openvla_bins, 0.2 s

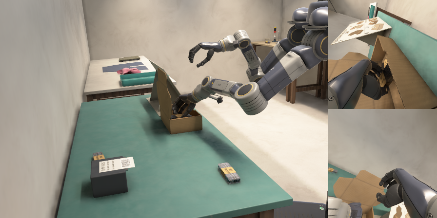R 151 -218 1393, -56 79 24, -83 -55 -12, 23, tips 16 31 123, 21 67 125, 4 70 125, -12 69 122, -27 71 109. L 82 36 1459, -52 84 14, 29 33 -90, 34, tips 15 -26 124, 21 -75 125, 4 -76 125, -12 -69 121, -28 -71 109. Base. Camera 533, -7 -95 -30

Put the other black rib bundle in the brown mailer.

133 117 120 116 147 133 44 127 126 129 128 129 129 128 127 128 128 128 128 128 128 128 127 146 134 128 128 128 51 128 128 128 128 128 128 128 128 128 128 128 128 128 128 128 128 128 128
